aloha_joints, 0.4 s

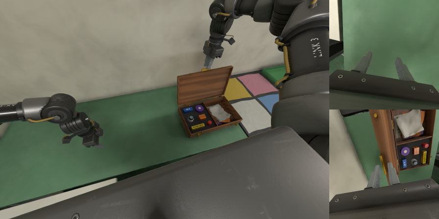R joints 115 34 -131 64 -76 30 26, 608 -440 314, -3 0 -100, -100 1 3, 20. L joints 89 37 -114 122 -69 -13 82, 408 251 120, 0 0 -100, 100 -1 0, 62. Torso joints 826. Base. Camera 119 -21 710, 54 -17 -83, -29 -96 0
[1.547, 0.651, -1.985, 2.129, -1.212, -0.234, 1.429, 0.56, 2.001, 0.602, -2.289, 1.124, -1.334, 0.532, 0.455, 0.18, 0.826, 0.000, 0.000, 0.000]

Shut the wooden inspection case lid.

[1.547, 0.651, -1.985, 2.129, -1.213, -0.234, 1.429, 0.56, 1.975, 0.609, -2.280, 1.131, -1.314, 0.513, 0.467, 0.18, 0.826, 0.000, 0.000, 0.000]
